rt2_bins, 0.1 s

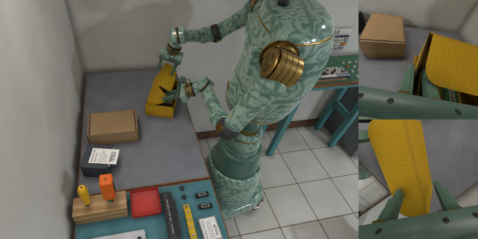R 453 -145 199, 27 0 -96, 96 0 27, 63. L 433 -15 132, 89 3 -46, 4 -100 1, 16. Base. Camera 288 948 990, 5 -69 -72, -99 -13 6

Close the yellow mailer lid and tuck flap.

0 128 128 128 128 128 128 109 127 128 128 128 128 128 219 128 128 128
